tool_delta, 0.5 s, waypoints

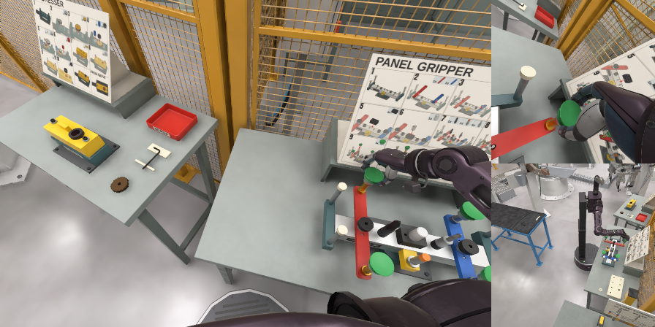R 348 529 329, -1 100 0, -44 0 90, 37, tips 13 14 104, 21 64 105, 6 63 105, -9 36 47, -18 35 43. Base. Head -8 55. Camera 690, 0 82 57, 100 0 0

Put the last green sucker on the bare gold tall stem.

R501499505500500500499t500499500i500501500m500501500r500500500l500500500 B500500500 E501500
